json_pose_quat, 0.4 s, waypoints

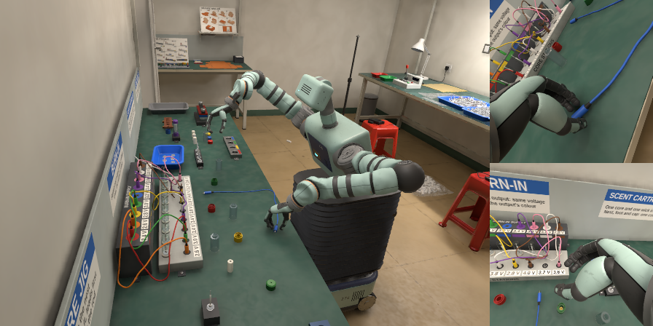R 632 -43 255, 19 54 -82, 85 -50 -13, 30, tips 12 18 104, 20 61 105, 5 61 105. L 482 319 19, 1 1 -100, -87 49 0, 21, tips 13 -22 105, 20 -56 106, 5 -56 105. Base. Camera 888 1200 747, -27 -85 -45, -96 27 5
{"right": {"position": [0.632, -0.043, 0.255], "rotation": [0.199, -0.838, -0.457, -0.221], "gripper": 0.030, "thumb": [0.012, 0.018, 0.104], "index": [0.020, 0.061, 0.105], "middle": [0.005, 0.061, 0.105]}, "left": {"position": [0.482, 0.319, 0.019], "rotation": [0.006, -0.503, 0.864, 0.002], "gripper": 0.021, "thumb": [0.013, -0.022, 0.105], "index": [0.020, -0.056, 0.106], "middle": [0.005, -0.056, 0.105]}, "base": [0.000, 0.000, 0.000]}

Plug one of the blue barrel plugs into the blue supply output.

{"right": {"position": [0.631, -0.043, 0.255], "rotation": [0.198, -0.839, -0.458, -0.219], "gripper": 0.031, "thumb": [0.012, 0.017, 0.104]}, "left": {"position": [0.482, 0.319, 0.013]}}
